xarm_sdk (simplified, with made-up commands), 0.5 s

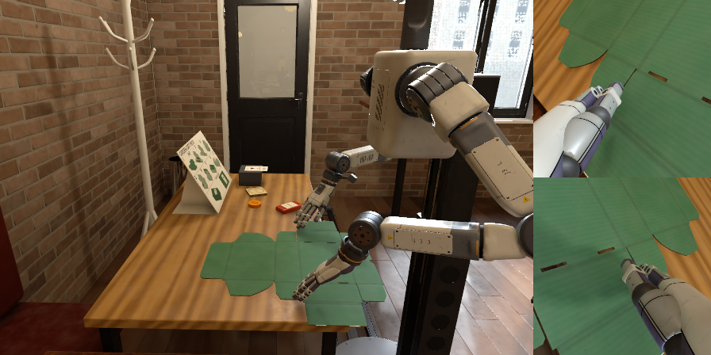R 234 -195 834, -18 -10 -98, 85 48 -21, 28, tips 56 104 74, 27 144 97, 5 150 106, -17 145 97, -40 120 89. L 257 257 835, -21 9 -97, -90 37 23, 29, tips 55 -104 75, 27 -143 97, 8 -151 104, -17 -145 97, -39 -121 88. Base. Camera 417 995 1413, 2 -94 -33, -100 -2 0
right.set_servo_cartesian([233.5, -195.4, 834.5, -168.2, -0.1, 119.6])
right.set_gripper_position(247)
right.move_thumb(55.7, 103.6, 74.0)
right.move_index(26.8, 143.5, 96.8)
right.move_middle(5.3, 149.5, 105.7)
right.move_ring(-17.5, 145.1, 97.5)
right.move_little(-39.6, 120.2, 88.7)
left.set_servo_cartesian([256.8, 257.3, 835.0, 166.7, 0.0, -112.6])
left.set_gripper_position(254)
left.move_thumb(55.4, -103.7, 74.6)
left.move_index(26.7, -143.3, 96.9)
left.move_middle(8.0, -151.5, 104.1)
left.move_ring(-17.3, -145.0, 97.3)
left.move_little(-39.4, -120.9, 87.8)
base.move(0.0, 0.0, 0.0)

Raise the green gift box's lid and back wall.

right.set_servo_cartesian([133.8, -163.1, 831.6, -174.1, -0.3, 136.0])
right.set_gripper_position(260)
right.move_thumb(55.7, 103.6, 73.9)
right.move_index(27.0, 143.3, 96.9)
right.move_middle(4.8, 153.0, 102.2)
right.move_ring(-17.4, 145.1, 97.5)
right.move_little(-40.3, 122.9, 85.1)
left.set_servo_cartesian([317.2, 301.9, 820.6, 178.1, -0.6, -126.7])
left.set_gripper_position(261)
left.move_thumb(55.6, -103.5, 74.6)
left.move_index(26.7, -143.6, 96.3)
left.move_middle(5.4, -153.4, 102.2)
left.move_ring(-17.2, -145.1, 97.2)
left.move_little(-40.1, -122.7, 85.4)
base.move(0.1, -0.1, 0.0)
